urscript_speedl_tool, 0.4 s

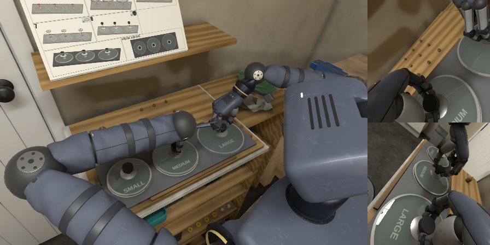R 174 588 618, 1 100 0, -90 1 -43, 26, tips 14 26 124, 24 67 126, 6 68 125, -10 40 62, -21 39 56. L 4 587 513, 0 100 -1, 24 -1 -97, 26, tips 15 -25 124, 24 -66 126, 6 -67 125, -10 -40 61, -21 -39 56. Base. Camera 671, 4 68 73, 100 -5 0

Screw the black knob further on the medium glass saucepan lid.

speedl(in_tool([0.001, 0.000, 0.000, -0.01, 0.00, 1.41]), a=5) # right
rq_move(225) # right
set_thumb([0.000, 0.000, 0.000]) # right
set_index([0.000, 0.000, 0.000]) # right
set_middle([0.000, 0.000, 0.000]) # right
set_ring([0.000, 0.000, -0.006]) # right
set_little([-0.001, 0.000, -0.004]) # right
speedl(in_tool([0.001, -0.001, 0.000, 0.00, 0.01, 1.65]), a=5) # left
rq_move(224) # left
set_thumb([0.000, 0.000, 0.000]) # left
set_index([0.000, 0.000, 0.000]) # left
set_middle([0.000, 0.000, 0.000]) # left
set_ring([0.000, -0.002, -0.008]) # left
set_little([-0.002, 0.000, -0.007]) # left
set_base([0.000, 0.000, 0.000])
